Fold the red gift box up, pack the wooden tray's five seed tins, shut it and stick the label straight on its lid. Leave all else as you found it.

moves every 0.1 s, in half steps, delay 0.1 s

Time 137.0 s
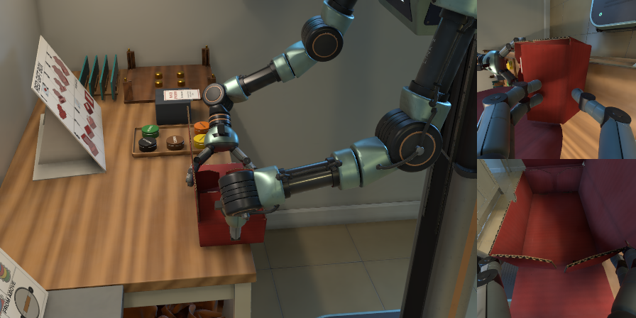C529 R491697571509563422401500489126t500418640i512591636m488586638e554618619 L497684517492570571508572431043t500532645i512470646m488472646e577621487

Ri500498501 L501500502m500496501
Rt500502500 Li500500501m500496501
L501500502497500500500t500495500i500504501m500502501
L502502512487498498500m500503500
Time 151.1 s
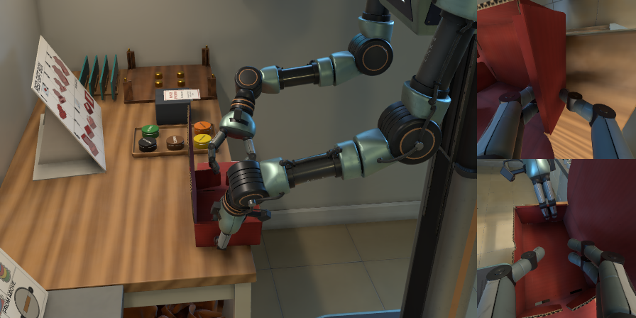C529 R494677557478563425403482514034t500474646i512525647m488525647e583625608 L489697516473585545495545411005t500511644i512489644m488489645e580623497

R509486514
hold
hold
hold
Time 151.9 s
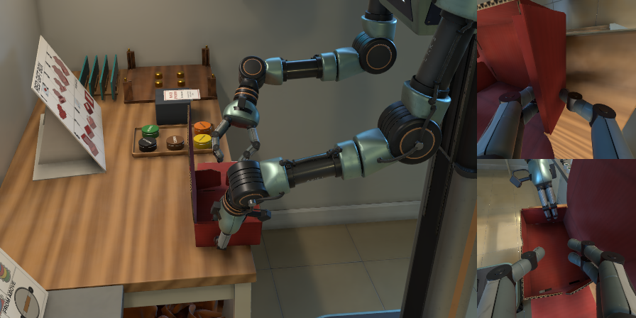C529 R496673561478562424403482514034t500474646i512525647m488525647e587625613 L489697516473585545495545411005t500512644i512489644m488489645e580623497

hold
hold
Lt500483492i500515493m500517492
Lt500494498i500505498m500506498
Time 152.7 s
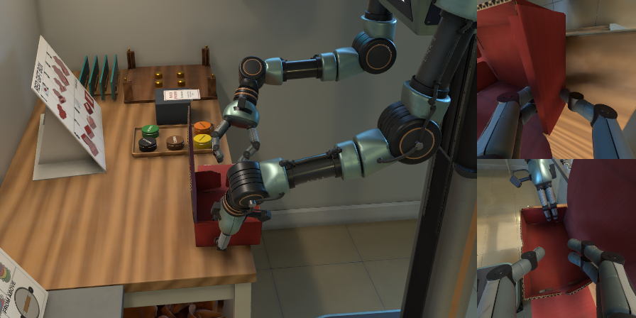C529 R496673561478562424403482514034t500474646i512525647m488525647e587625613 L489698516474585545495545411010t500514644i512486645m488487645e580623497

Lt500509501i500492501m500492501
Lt500509501m500492501
Lt500506501i500494501
Li500497501
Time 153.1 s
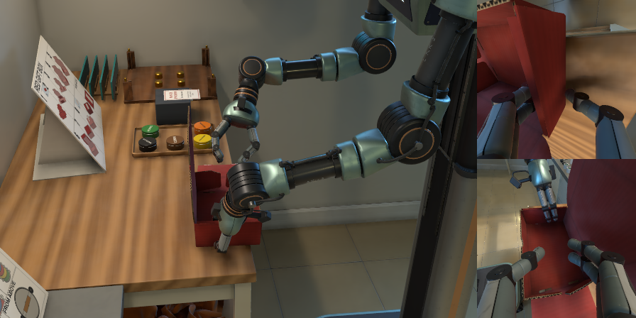C529 R496673561478562424403482514034t500474646i512525647m488525647e587625613 L489698516474585545495545411026t500522645i512480646m488479646e580623497

hold
L500496500
L500492500499500498500
L500478497497500497500
R501498502 L502466496496500493500
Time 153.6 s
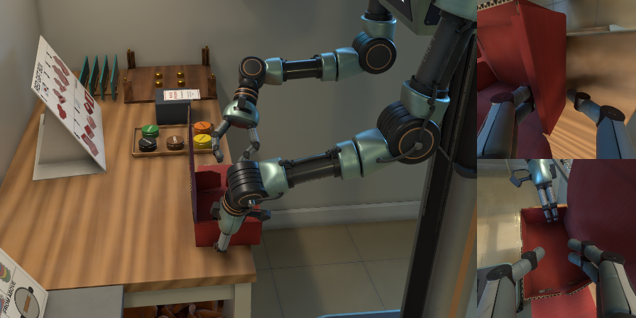C529 R496673561478562424403482514034t500474646i512525647m488525647e587625613 L489697516474586545496545411029t500524645i512478646m488478646e580623497

L506462495494498487500
L512460498491498484500
L521462500490500479500
L528466500491500477500
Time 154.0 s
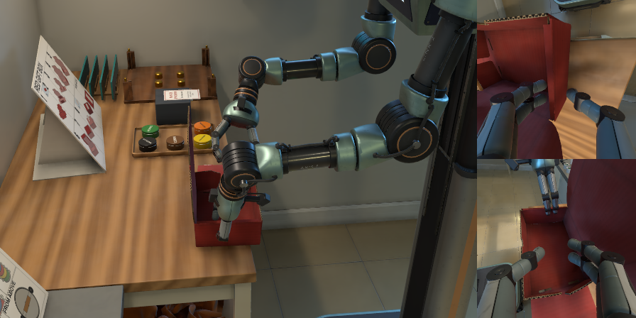C529 R496673561478562424403482514034t500474646i512525647m488525647e587625613 L491689515483590540501541409029t500524645i512478646m488478646e579623498

L529472494491498477500
L525480489492498481500
L516496484
L507512484499500496500
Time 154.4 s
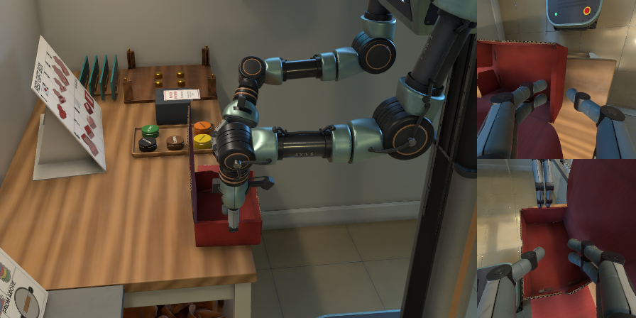C529 R496673561478562424403482514034t500474646i512525647m488525647e587625613 L497684513496594534507534406029t500524645i512478646m488478646e578622500

L504520489
L502520496
L501520502
L503526500m500500501
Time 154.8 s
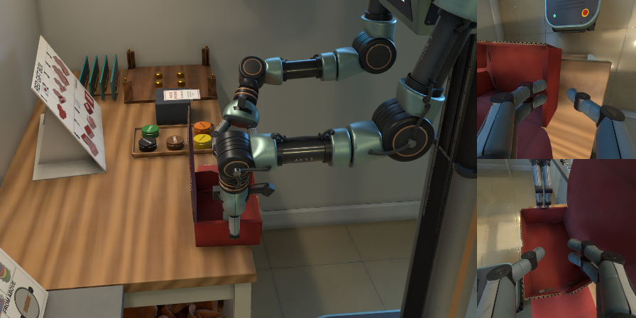C529 R496673561478562424403482514034t500474646i512525647m488525647e587625613 L497687511497594535508535407030t500524645i512477647m488477645e577622498

L503528500
L503530500
Lm500501503
hold
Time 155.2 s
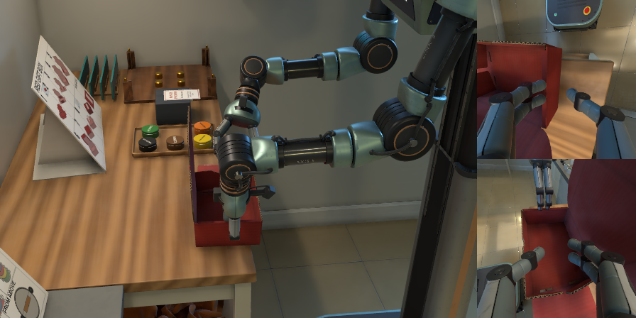C529 R496673561478562424403482514034t500474646i512525647m488525647e586625613 L497688511496593536507536407030t500524645i512476646m488476644e577622498

L503516500i500501501m500501504
L503506500
L502500506m500502504
L503494513
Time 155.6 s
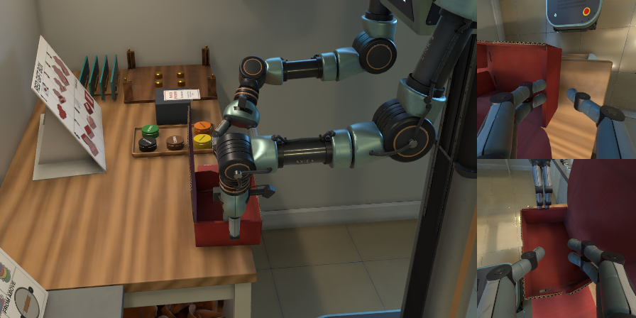C529 R496673561478562424403482514034t500474646i512525647m488525647e586625613 L497687511497593536507536407030t500524645i512476647m488477647e577622498

L506480516
L509462514m500500499
L515446508m500500498
L517444504
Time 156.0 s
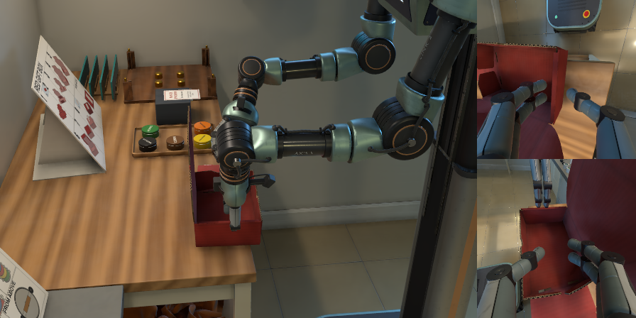C529 R495673561478562424403482514034t500474646i512525647m488525647e587625613 L498682514497594534508534406029t500524645i512477647m488478648e578623501

L511462501m500499499
hold
L500498500
hold
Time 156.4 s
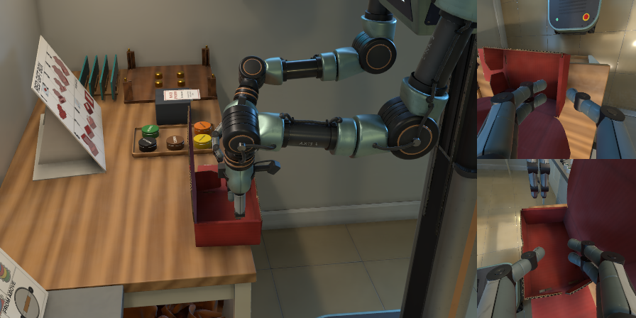C529 R496673561478562424403482514034t500474646i512525647m488525647e587625613 L500676514497594534508534406029t500524645i512477647m488477647e580623502

hold
hold
R506498542502490493500t500495500i500506500m500505500 L502498509511480491500t500503501i500498500m500498500
R510498583504482483500 L499498517520458480500
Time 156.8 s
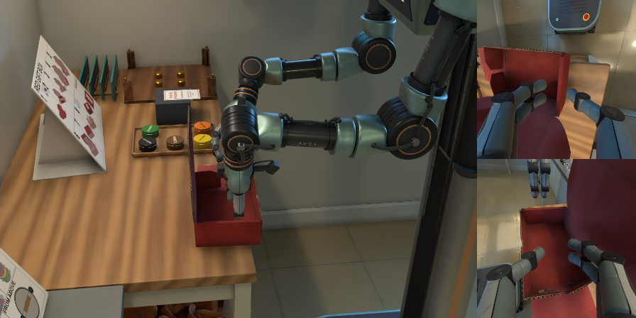C529 R496673561479562424402483513035t500473646i512525647m488525647e587625613 L499676514498594535510535407029t500524645i512477647m488477647e580623502

R510500604504478481500 L495498522523450475500
R511502600504478483500 L495498522523448475500
R510504583505474493500 L497496521525448477500
R511506566505470503500 L500498518525448477500
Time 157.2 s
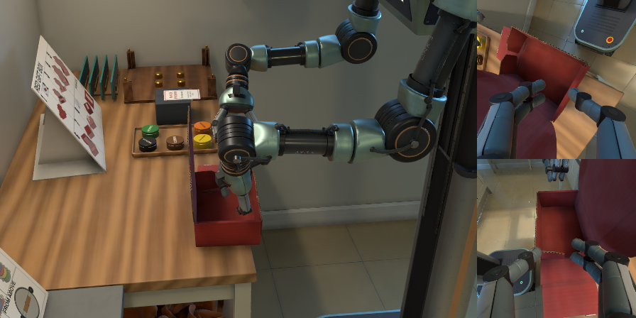C529 R498674583499566425400495496045t500469646i512531647m488530647e578624630 L498676519498587550549544425034t500526646i512475647m488475647e579623498

R511506543505466519500 L501498517525450477500
R506506526504462533500 L500498518525450477500
R505508519505458540500 L501498520525450477500
R505508519504458541500 L501498520525450477500
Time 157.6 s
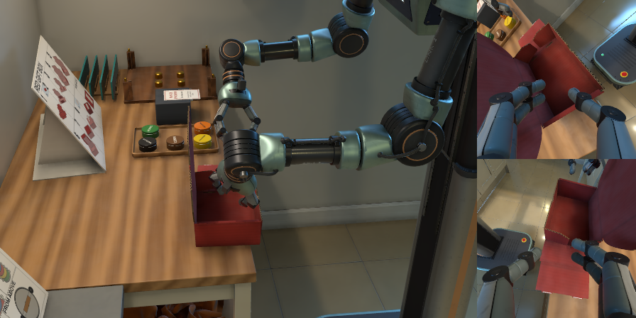C529 R500676592507569428407479470045t500469646i512531647m488530647e574621637 L497675524491577563580543458034t500526646i512475647m488475647e581623495

R507508518504458541500 L500498521525448477500
R507508518502460540500 L500500521523448478500
R506508516502460540500 L500500521525450477500
R507510518504460541500 L498502523523452478500
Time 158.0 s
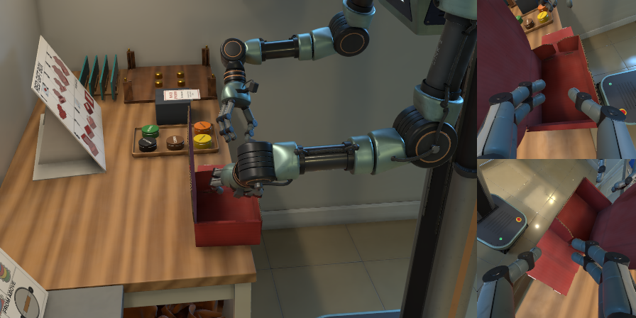C529 R500678596507573432431454444045t500469646i512531647m488530647e575621638 L497675529478568570595531500034t500526646i512475647m488475647e587624495

R507510518504458541500 L492514531514462480500
R505510519504458541500 L488530542506474485500
R505510519504460539500 L485546541494490490500
R505512519504458541500 L489562533485500492500
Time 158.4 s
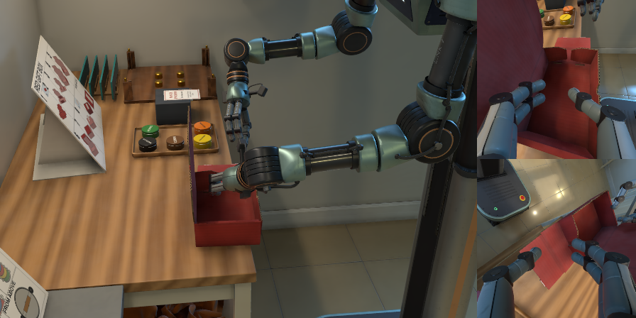C529 R501680600505576436468440427045t500469646i512531647m488530647e577621640 L494680536470565570595517525034t500526646i512475647m488475647e590625501

R506510516502460540500 L493562516481504493500
R507508515504462539500 L498564507481506493500
R506504508502476524500 L501558502481506493500
R504500502 L503552503482504494500
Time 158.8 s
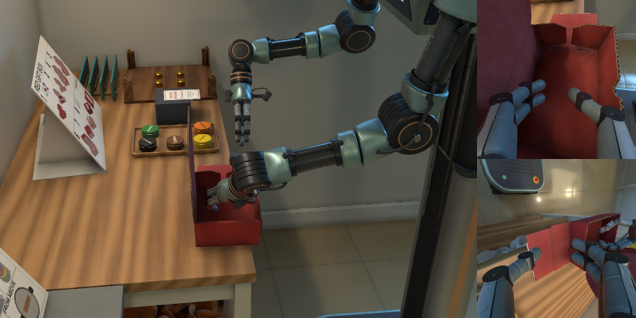C529 R502683604501579438507438422045t500469646i512531647m488530647e580620643 L492694540476575561597514520034t500526646i512475647m488475647e582623506

L503540503487502498500
L503528500493502498500
L505520496
hold
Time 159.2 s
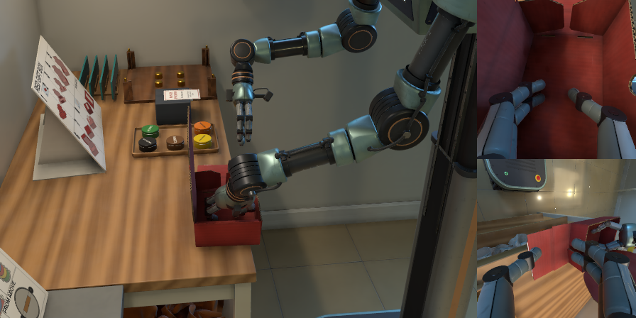C529 R503683604500578438509438422045t500469646i512531647m488530647e580620643 L493700540479580556598513517033t500526645i512475647m488475647e577622508

L503520495497500500500
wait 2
L505520496
R496498498
R493498495
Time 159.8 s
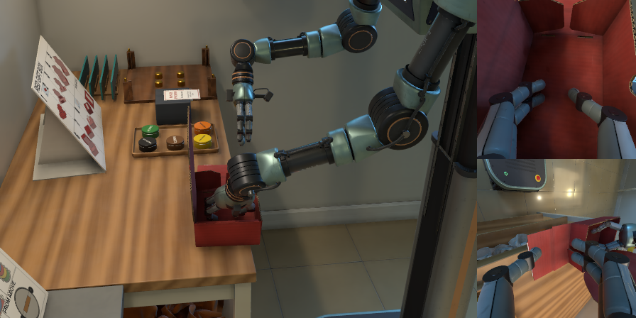C529 R503683604500578438509438422045t500469646i512531647m488530647e580620643 L492700540480580556598513517034t500526645i512475647m488475647e577621508

hold
R497500497
hold
hold
R501528504
